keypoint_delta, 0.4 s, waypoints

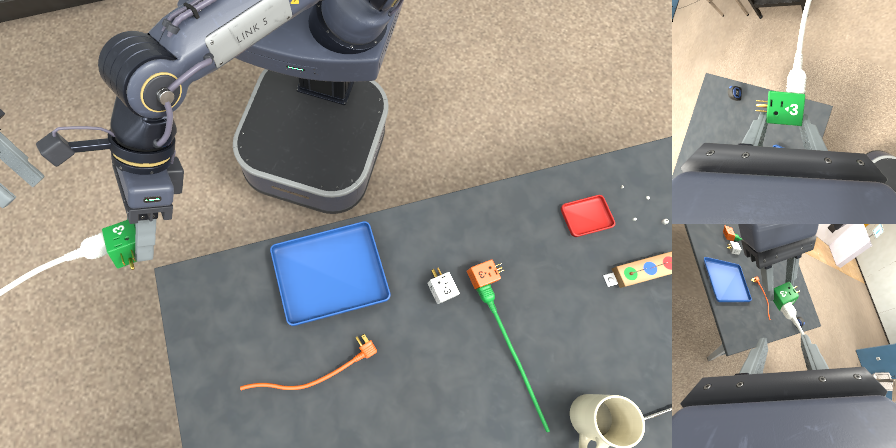R -396 558 220, 61 55 -57, -7 -68 -73, 48. L -257 606 167, -27 80 -54, -46 39 80, 44. Camera 936, -1 96 29, 100 1 0

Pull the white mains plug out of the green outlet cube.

R505500498500500500500500500 L506496498500492485464483499
